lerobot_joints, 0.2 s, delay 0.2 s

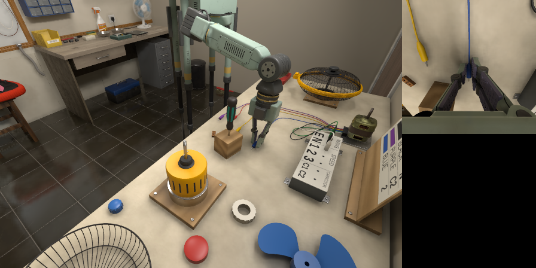R joints 46 109 -109 74 -71 77 -98, 842 -138 20, 4 -8 -100, 85 53 0, 11. Torso joints 605. Base. Camera 1274 -515 463, -74 29 -61, 37 93 -1
{"j1.pos": 45.8, "j2.pos": 108.6, "j3.pos": -109.3, "j4.pos": 73.9, "j5.pos": -71.4, "j6.pos": 77.1, "j7.pos": -98.4, "grip.pos": 9, "t1.pos": 604.6, "forward.pos": 0.0, "left.pos": 0.0, "turn_left.pos": 0.0}

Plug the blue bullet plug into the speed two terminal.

{"j1.pos": 47.3, "j2.pos": 107.5, "j3.pos": -104.2, "j4.pos": 68.5, "j5.pos": -65.7, "j6.pos": 77.2, "j7.pos": -97.9, "grip.pos": 0, "t1.pos": 604.5, "forward.pos": 0.0, "left.pos": -0.1, "turn_left.pos": 0.0}
